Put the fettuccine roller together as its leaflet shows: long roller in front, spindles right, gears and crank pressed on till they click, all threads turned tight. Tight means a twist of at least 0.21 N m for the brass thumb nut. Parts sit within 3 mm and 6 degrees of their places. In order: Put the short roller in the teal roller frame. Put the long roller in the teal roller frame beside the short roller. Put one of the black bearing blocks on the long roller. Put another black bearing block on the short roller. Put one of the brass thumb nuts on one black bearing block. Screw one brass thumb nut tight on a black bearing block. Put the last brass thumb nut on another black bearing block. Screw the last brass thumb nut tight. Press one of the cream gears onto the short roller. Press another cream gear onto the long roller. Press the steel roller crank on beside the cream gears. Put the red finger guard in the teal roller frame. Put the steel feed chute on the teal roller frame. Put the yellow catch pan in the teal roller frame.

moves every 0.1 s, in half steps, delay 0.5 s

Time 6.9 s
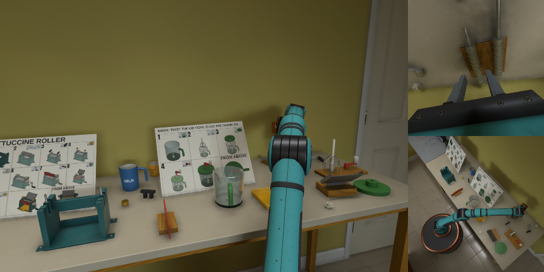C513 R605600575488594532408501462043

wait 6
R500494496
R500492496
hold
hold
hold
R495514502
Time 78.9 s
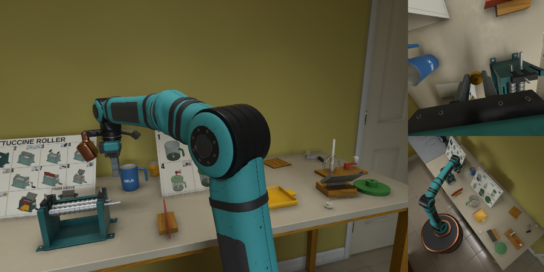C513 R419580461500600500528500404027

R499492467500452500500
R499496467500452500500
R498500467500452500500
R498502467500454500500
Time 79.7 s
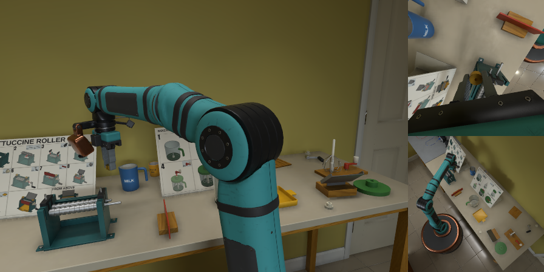C513 R418571451500600500575500434027

R500510468500452500500
R498510467500452500500
R498512467500452500500
R499512468500454500500
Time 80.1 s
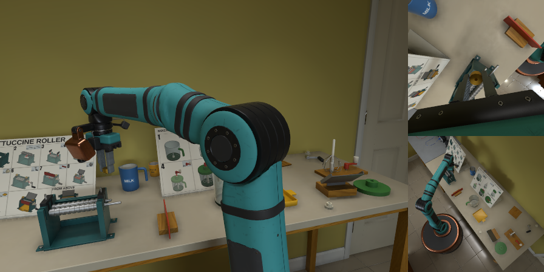C513 R417572445500600500592500460027

R499510470500456500500
R501510472500460500500
R501508478500466500500
R502506482500474500500
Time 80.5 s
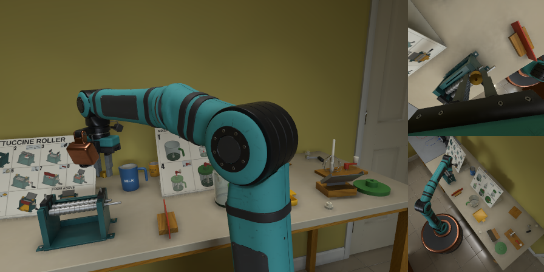C513 R417574439500600500599500487027

R500502486500482500500
R502502490500488500500
R501500494
hold
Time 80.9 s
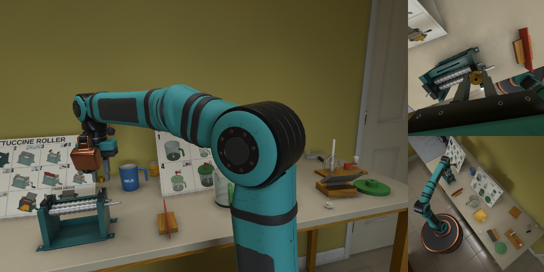C513 R416576435500600500599500512027

hold
hold
hold
hold
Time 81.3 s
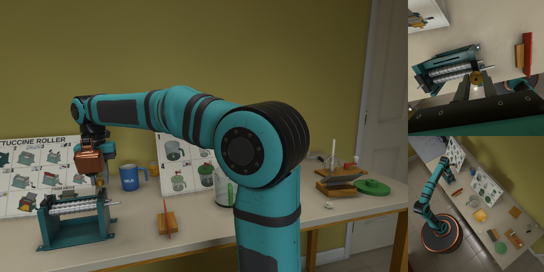C513 R416577433500600500597500522027

hold
hold
R502496499500498500500
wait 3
R502502499
R502506499
R502510499
R502508499
hold
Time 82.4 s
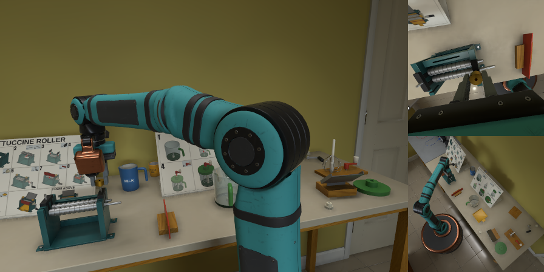C513 R416577432500600500597500524027

hold
R502498500
R502498500500498500500
hold
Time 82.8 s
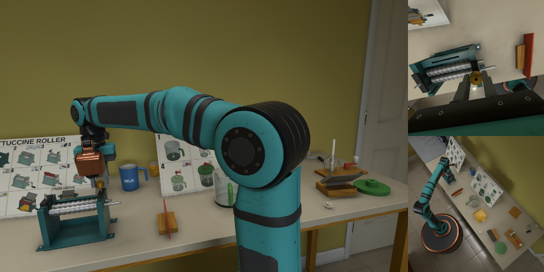C513 R416579432500600500597500524027

hold
hold
R502502499
R502508499
R502510499
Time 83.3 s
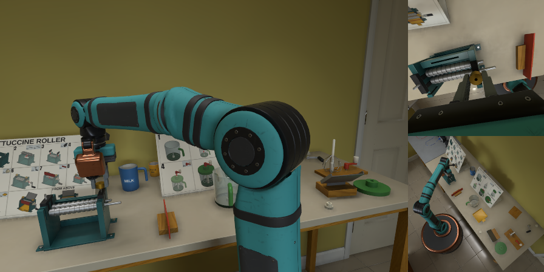C513 R416580432500600500597500525027

R502510499
hold
hold
hold
R502500499500546500500
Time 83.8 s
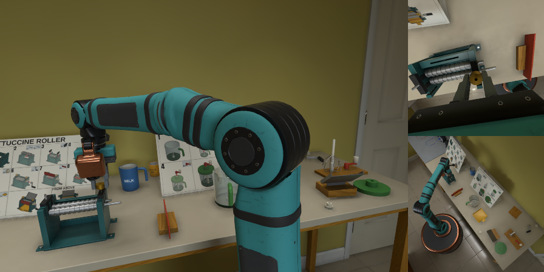C513 R416581432500600500597500525027

R502500499500592500500
R502500498500632500500
R502500498500642500500
R502500500500644500500
R502500499500644500500
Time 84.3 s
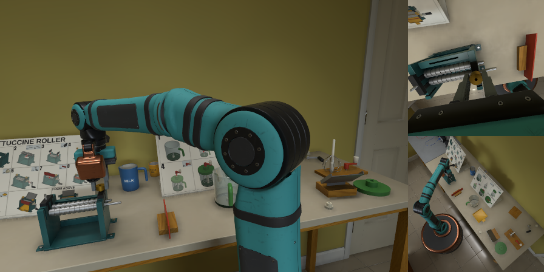C513 R416581432500600500597500525027

R502500499500644500500
R501500499500642500500
R503500499500642500500
R503500499500642500500
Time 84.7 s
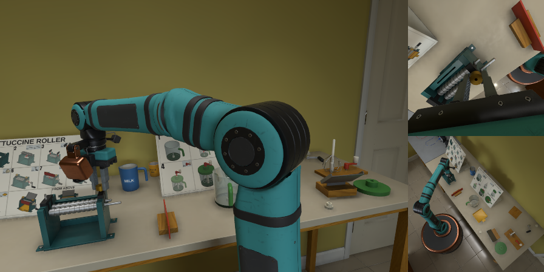C513 R416581432500600500590500456027

R502500498500644500500
R502500500500644500500
R502500500500644500500
R502500499500642500500
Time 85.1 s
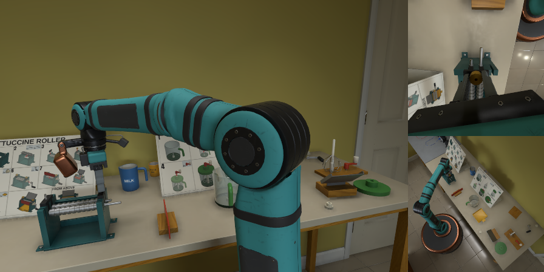C513 R416581432500600500528500404027

R502500499500642500500
R503500500500642500500
R503500499500644500500
R502500501500644500500
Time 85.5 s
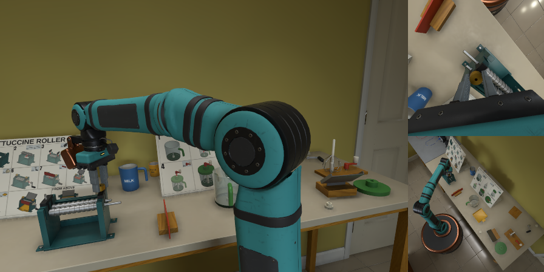C513 R416581432500600500448500415027

R502500500500644500500
R502500500500642500500
R502500499500642500500
R503500501500642500500
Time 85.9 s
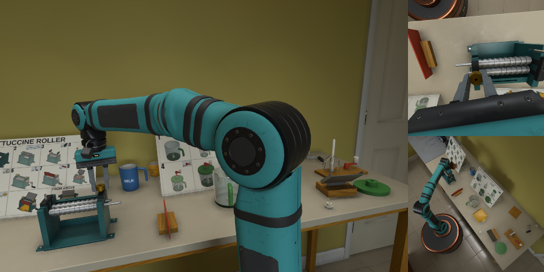C513 R416582432500600500402500480027

R503500500500644500500
R503500500500644500500
R503500499500644500500
R504500501500636500500
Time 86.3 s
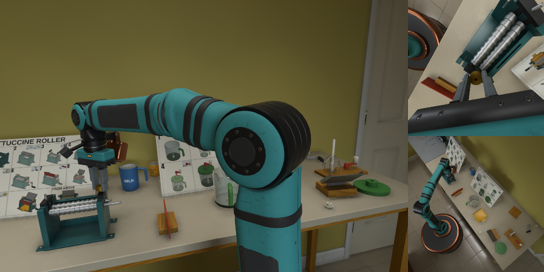C513 R416582432500600500419500559027

R504500500500596500500
R504500499500552500500
hold
hold
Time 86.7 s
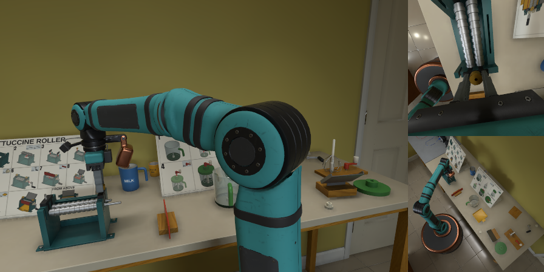C513 R416582432500600500479500598027

hold
R504500498500500500510
R504500498500500500506
hold
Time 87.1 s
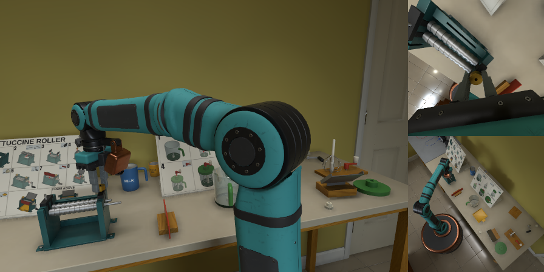C513 R416582432500600500541500591027

R502498499
hold
hold
R502496499500492500500
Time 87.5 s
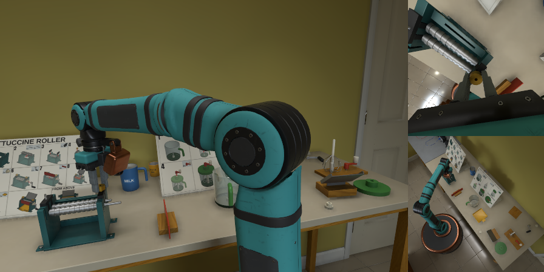C513 R416582432500600500542500591031

R502496499500456500500
R502496499500414500500
R502496499500380500500
R502496500500368500500
R502498498500364500500
R502498498500364500500
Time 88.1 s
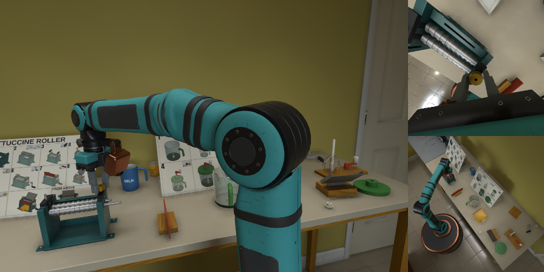C513 R416582432500600500540500592033

R503498499500364500500
R503498499500364500500
R503498500501364501500
R503498498501366502500
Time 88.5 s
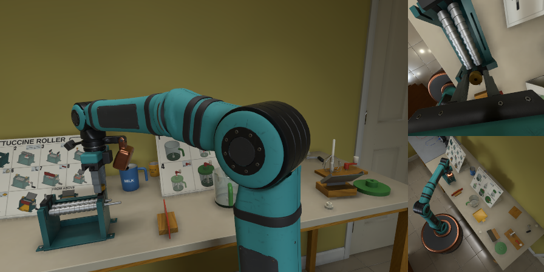C513 R416582432500600500485500599033

R504496498501366502500
R503496497500366500500
R502498500500364500500
R502498498500364500500
